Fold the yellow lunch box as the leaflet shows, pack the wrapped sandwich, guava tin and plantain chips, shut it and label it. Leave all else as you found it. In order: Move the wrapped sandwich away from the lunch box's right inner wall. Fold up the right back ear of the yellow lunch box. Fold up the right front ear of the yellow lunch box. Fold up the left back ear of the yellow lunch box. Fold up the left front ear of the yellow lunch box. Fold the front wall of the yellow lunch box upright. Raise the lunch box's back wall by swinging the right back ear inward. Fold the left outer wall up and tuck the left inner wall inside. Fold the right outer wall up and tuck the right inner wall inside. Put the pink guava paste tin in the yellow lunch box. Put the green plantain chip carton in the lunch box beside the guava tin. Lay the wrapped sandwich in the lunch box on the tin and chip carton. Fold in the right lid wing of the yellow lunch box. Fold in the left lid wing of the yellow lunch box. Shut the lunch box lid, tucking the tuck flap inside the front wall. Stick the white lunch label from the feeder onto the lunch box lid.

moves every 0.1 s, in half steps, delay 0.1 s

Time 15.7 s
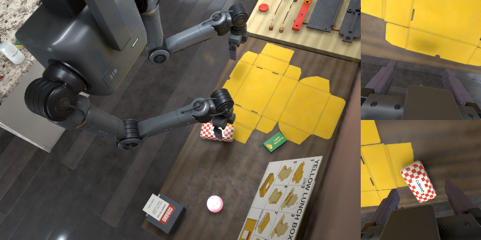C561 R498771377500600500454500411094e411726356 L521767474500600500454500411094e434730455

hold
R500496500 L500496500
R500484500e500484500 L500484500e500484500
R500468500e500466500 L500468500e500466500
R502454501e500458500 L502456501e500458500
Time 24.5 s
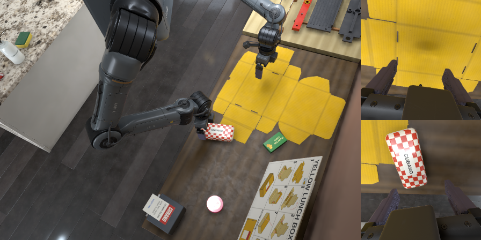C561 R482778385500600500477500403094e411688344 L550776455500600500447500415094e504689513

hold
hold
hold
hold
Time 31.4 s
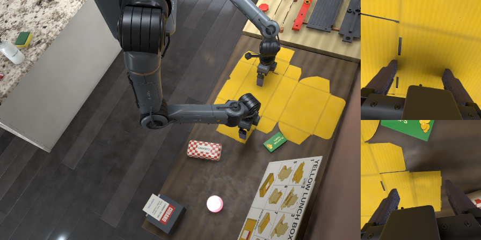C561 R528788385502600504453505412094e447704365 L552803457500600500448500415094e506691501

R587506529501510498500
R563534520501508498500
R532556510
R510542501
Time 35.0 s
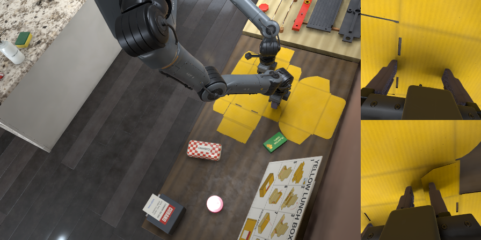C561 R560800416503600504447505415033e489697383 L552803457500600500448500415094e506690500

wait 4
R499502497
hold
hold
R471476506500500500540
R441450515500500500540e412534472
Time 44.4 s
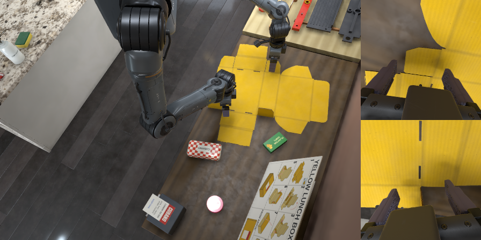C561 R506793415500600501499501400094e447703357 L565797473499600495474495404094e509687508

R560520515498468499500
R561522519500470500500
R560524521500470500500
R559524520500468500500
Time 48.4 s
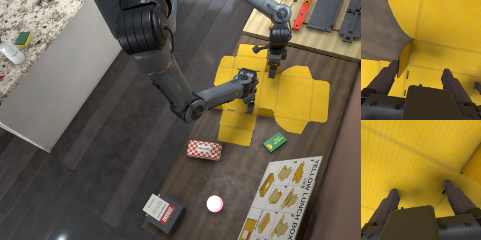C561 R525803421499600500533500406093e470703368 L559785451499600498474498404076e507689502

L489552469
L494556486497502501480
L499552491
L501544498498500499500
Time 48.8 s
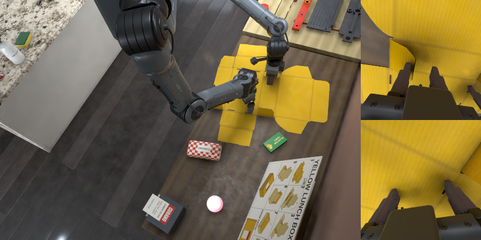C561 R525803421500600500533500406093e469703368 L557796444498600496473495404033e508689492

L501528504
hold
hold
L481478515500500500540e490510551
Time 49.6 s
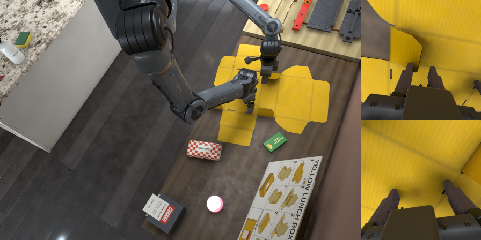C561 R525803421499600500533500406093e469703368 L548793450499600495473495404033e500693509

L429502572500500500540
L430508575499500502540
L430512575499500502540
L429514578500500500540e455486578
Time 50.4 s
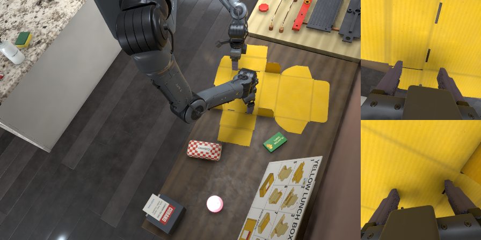C561 R525803421500600500533500406093e469703368 L516797482499600495473494404078e477689543

L472530529
L494532500
L500520492
L500508494
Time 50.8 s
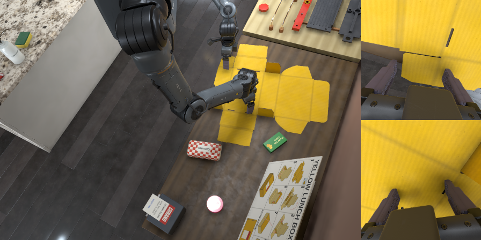C561 R525803421500600500533500406093e469703368 L510803486498600494473494404094e475689543

L499502491
L496500486
L497498489
L500496494
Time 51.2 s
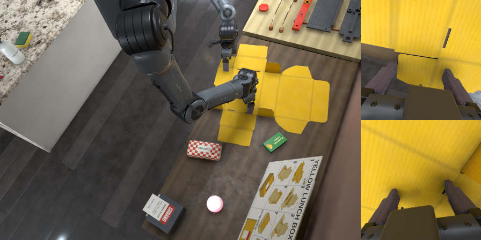C561 R525803421499600500533500406093e469703368 L510803485499600496473495404094e475690542

L500490494
L499484491
L497478491
L496472486
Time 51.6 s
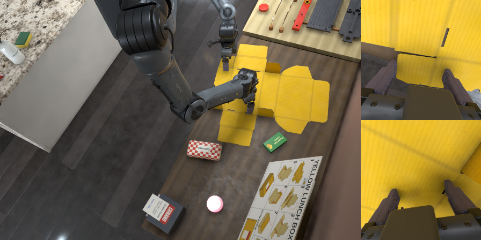C561 R525803421499600500533500406093e469703368 L510801485499600496473496404094e474689543

L495468482
L493464475
L491462468
L488464458e504502495
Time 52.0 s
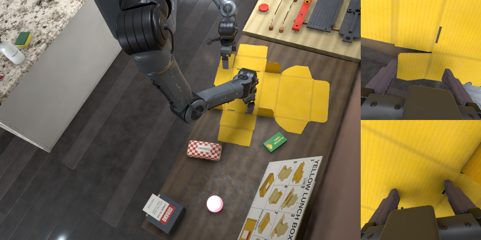C561 R525803421499600500533500406093e469703368 L509792482499600497473496404094e473689544

L485468449
L483474440496502501491
L480488431
L480504431493502502472
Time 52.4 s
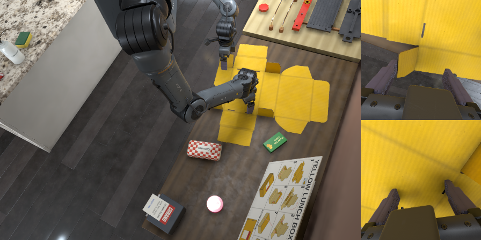C561 R525803421499600500533500406093e469703368 L507786473499600498473498404094e474692539

L482524438
L486546452491502501460
L493562475493502502465
L499562496496502501469
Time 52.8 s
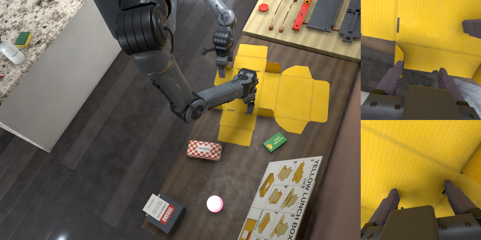C561 R525803421500600500533500406093e469703368 L503790460499600497473497404057e474696532

L500552494
L501540498
L501518503
L499504504
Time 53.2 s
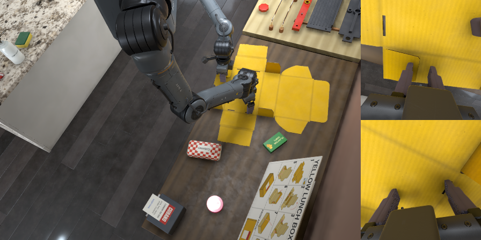C561 R525803421500600500533500406093e469703368 L503800459499600495473495404033e476696529

hold
hold
hold
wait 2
L499502502
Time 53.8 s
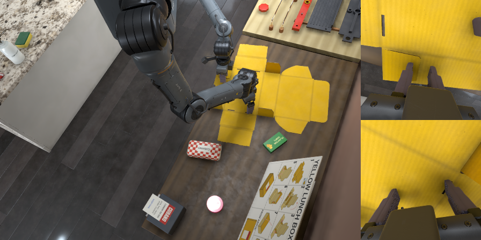C561 R525803421500600500533500406093e469703368 L503800459499600495472495404033e475696529

hold
hold
L498494499501514498514
L498488499504528495500e523492507
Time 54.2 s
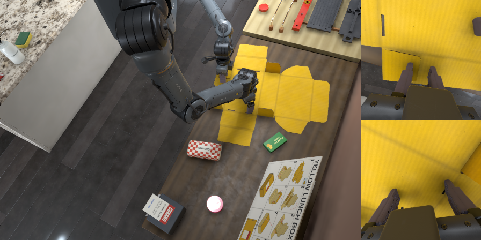C561 R525803421500600500533500406093e469703368 L502800459500600496466496406033e476696530

L499484502505532491500
L502484501505534491500
L499484502504534493500
L500484500504534493500
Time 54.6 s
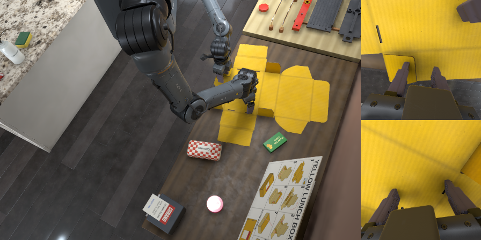C561 R525803421500600500533500406093e469703368 L502797459505600498445501416047e481694532

L500484500504534493500
L500484500504532493500
L500484500504532493500
L498484499504534493500
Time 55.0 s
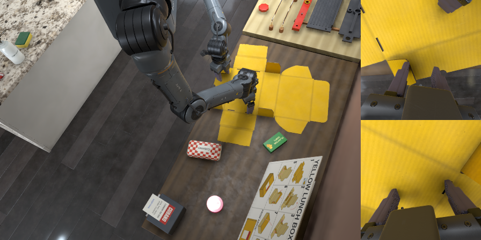C561 R525803421500600500533500406093e469703368 L502793459510599500426507433047e485692533

L500484500505534491500
L500484500505534491528
L498488499504534493500
L497492497502534492500e534484498
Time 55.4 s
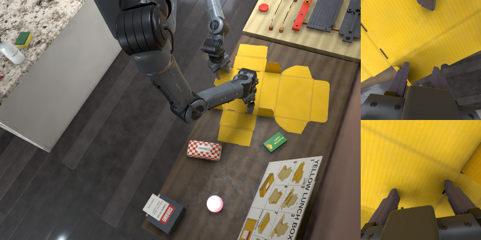C561 R525803421500600500533500406093e469703368 L502790458516599500412514455047e491689534

L495498496502532492500e537486491
L494502494504532493540
L493506496504534493529
L496508501504534493500
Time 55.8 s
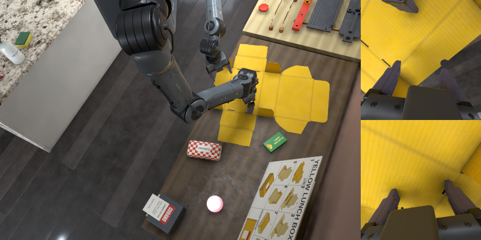C561 R525803421500600500533500406093e470703368 L500790457521598498404521479094e498686532

L498510506504532493500
L501512511505532491500
L503514511505534491500
L503514511504534493500
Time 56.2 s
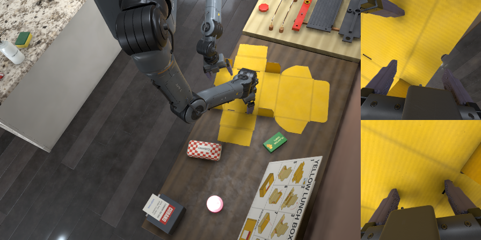C561 R525803421500600500533500406093e469703368 L500793458527596495404527505094e506683528

L502512513504532493500
L503512511502530492500
L502508507501520496500
hold
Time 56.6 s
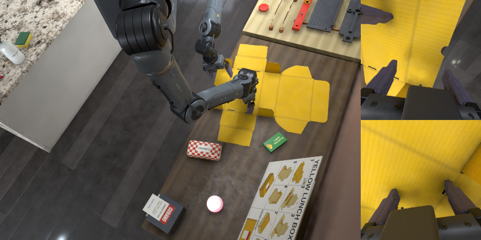C561 R525803421500600500533500406093e469703368 L501795460530595491408531525094e511681525

hold
L504524501e479518502
L508544500e468528494
L508534500
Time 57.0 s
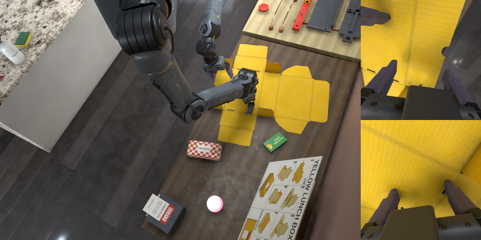C561 R525803421500600500533500406093e470703368 L501800460529595491408531526094e507684525

L511514499
L512504502
L511498499
L511488499
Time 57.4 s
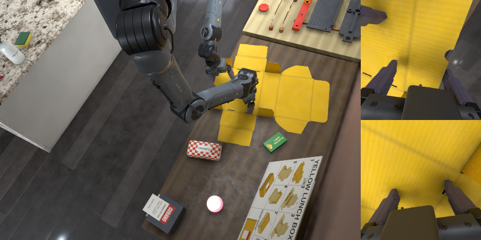C561 R525803421500600500533500406093e470703368 L503802459529595491408530526094e507684524

L509480499
L511472499
L513464498
L518456495
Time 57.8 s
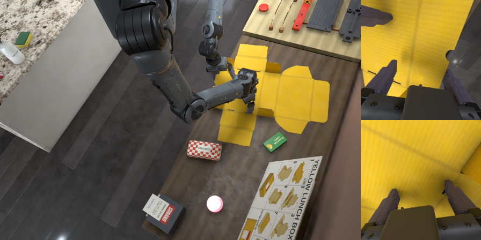C561 R525803421500600500533500406093e470703368 L504795459529595491408530526094e508682527

L523450493
L537450489503498505500
L551454485504498514500e502492513
L567466479504500520500e509498492
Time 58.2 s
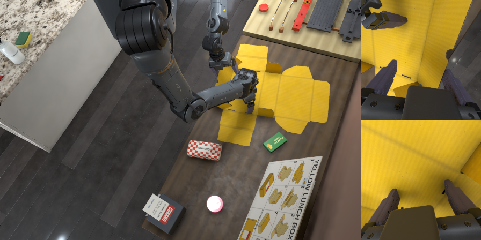C561 R525803421500600500533500406093e470703368 L510787457523597494407524527094e509679531

L572484479506500521479
L546502487506498514500
L513514498503498509460
L490518505502498507460
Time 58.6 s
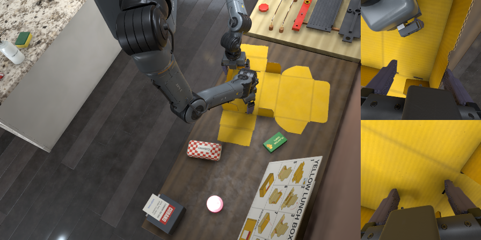C561 R525803421500600500533500406093e469703368 L519786454510599497404511527092e510681526

L485516508502498507460
L483512507502500507460
L482510509503500505460
L481506509503500505463
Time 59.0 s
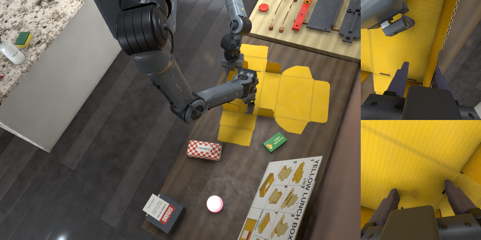C561 R525803421500600500533500406093e470703368 L513789456504600499404504527027e509682525

L483504507502498507466
L490502505
L497500503501500503500
L501502503
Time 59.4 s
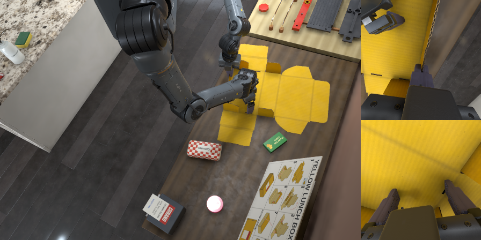C561 R525803421500600500533500406093e470703368 L511789457500600500404500527003e508683525

L501504503
hold
hold
R506498502500484500500 L501508503
R515476505502468501500e522496490 L501512503
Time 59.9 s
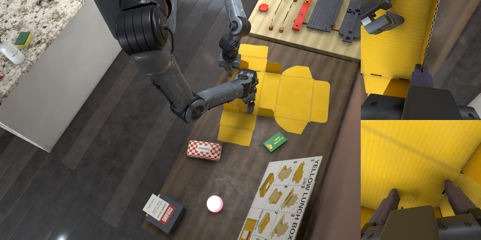C561 R525803422499600500537500407094e470703368 L511789457500600500404500528003e508683524

R529462503502462501500 L501514503
R535466494502464501500 L501518503
R542480488501466503500
R548490480501464503500
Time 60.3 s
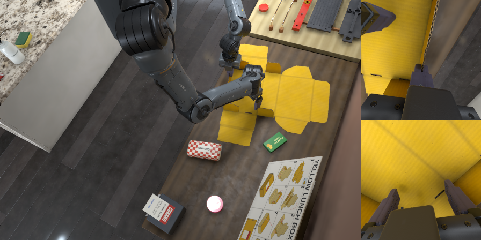C561 R534796421498600501564502423094e477702367 L511789457500600500404500528003e508683524

R553494477502464501500
R552496474502466501500
R544498472501466503500
R534498467501464503500 L499518502
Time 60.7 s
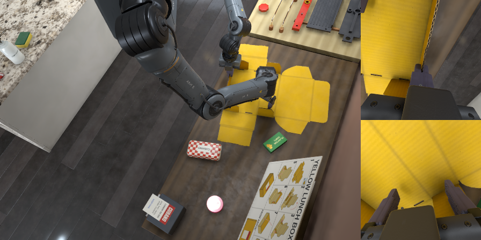C561 R544795416497600502580503440094e488698367 L511789457500600500404500528003e508683524

R520500458501464503500
R507502450501466503500
R498504445502466501500
R494504446502466501500
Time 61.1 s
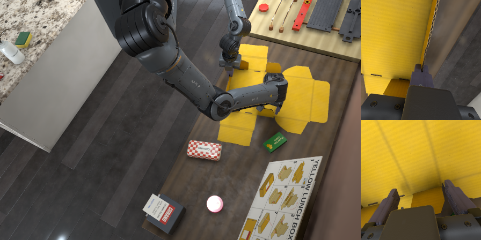C561 R547795406495600502593505464094e492695361 L511789457500600500404500528003e508683524

R494504465500480500500
hold
hold
R498500499
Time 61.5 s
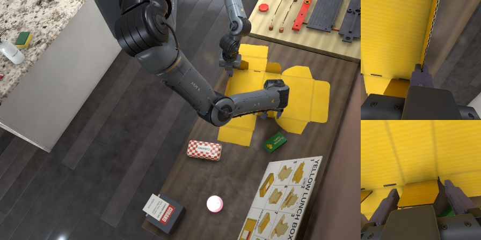C561 R546796402495600502596505473094e492694358 L511789457500600500404500528003e508683524

hold
hold
R487502502497500495500
R475504507495500488500
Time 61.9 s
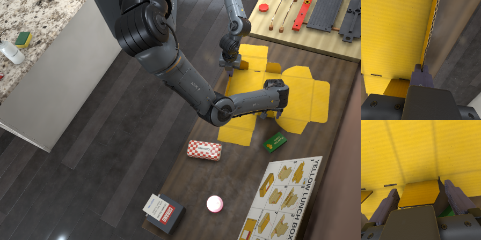C561 R545796402497600501596503472094e491695357 L511789457500600500404500528003e508683524

R472500508493500481500
R482492505493500477500
R477490505491500474500
R470486507493500475500
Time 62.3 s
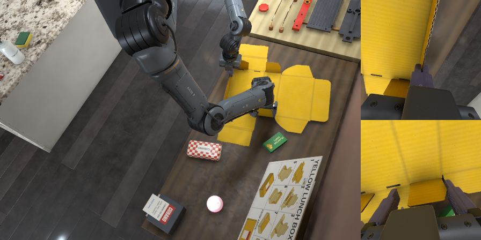C561 R541794403517598494594482472094e483696349 L511789457499600500404499529003e508683524

R463480509497500484500
R461476511501498498500
R456470513505498516500
R453468515509500532500
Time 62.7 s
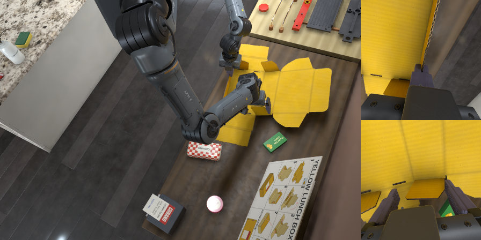C561 R535788405518598495594481472094e478696344 L511789457499600500404499529003e509683524

R452472514511500537500
R451480510509498537500
R447490509507498530500
R446498510506500521500
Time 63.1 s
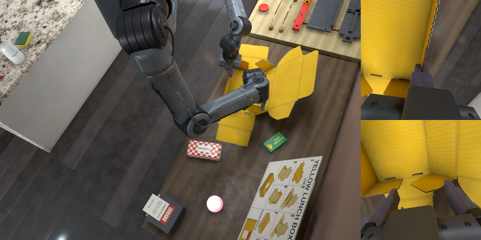C561 R527782407495600502596505472094e472701355 L511789457499600500404499529003e508683524

R446510510503500511500
R453518508501498504500
R469518505
R485516500499500504500
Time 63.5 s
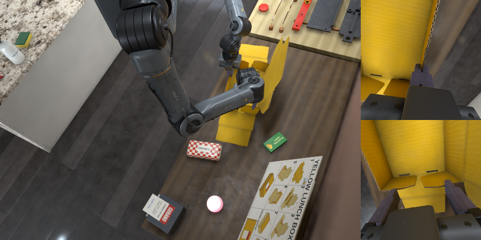C561 R518783409493600503596507473093e467702355 L511789457499600500404500529003e509683524

hold
hold
R492520504499502497486
R489526509495504488472
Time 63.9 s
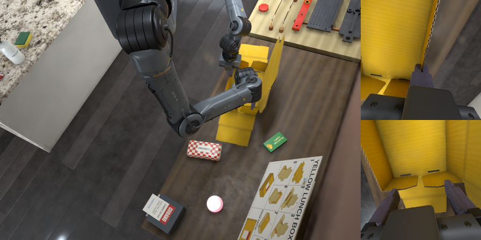C561 R519783410497600501596503471093e466701353 L511789457499600500404499529003e508683524

R486526504
R494520498
R503516497499502502500
R507514498
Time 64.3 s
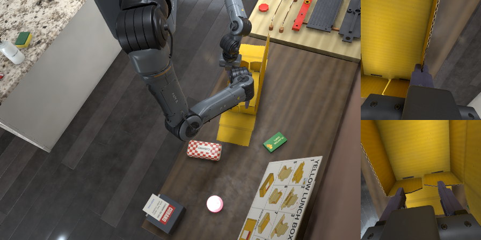C561 R516785411499600500596501471066e466701351 L511789457499600500404500528003e509683524

hold
hold
L499510504501500498526
L498502506
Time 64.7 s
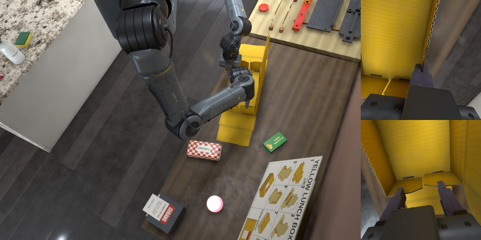C561 R516785411499600500596501471066e466701352 L511789457499600500404499529003e509683524

L500498506501500498500
L500490506501498498540
L499466510500484500540
L500446515498470499540
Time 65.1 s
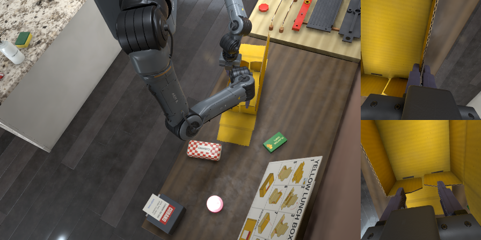C561 R517785411499600500596501471066e466701352 L511784458499600500402499521031e508682526

L507452525498464499535e494484538
L514468536499462502500
L525482548499462502500
L529492555499464502500
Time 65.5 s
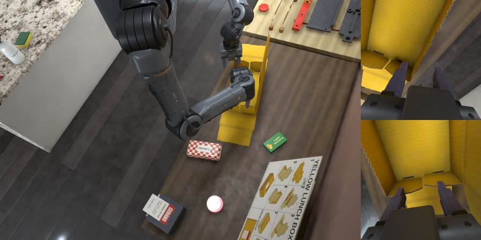C561 R517785411499600500596501471066e466701352 L514778465499600499400499496059e506679535

L531494560499464502500
L534494559499462502500
L534496559499462502500
L535498557499464502500
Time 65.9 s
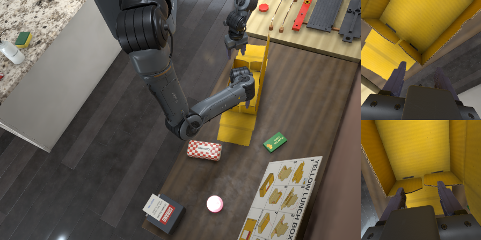C561 R517785411499600500596501471066e466701352 L522777480498600498407497464059e502675545

L535502555499464502500
L538506552499464502500
L543510549499464502500
L546512546499462502500
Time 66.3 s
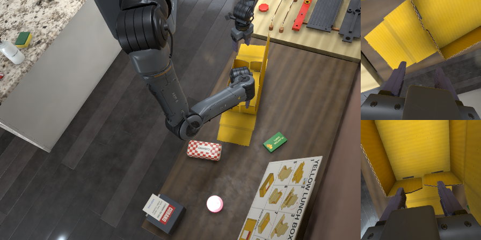C561 R517785411499600500596501471066e466701352 L529778490497600497418496443059e500672550

L549514545498462499500
L549518543498464499500e504494501
L544522539499464502500
L542528534499464502500
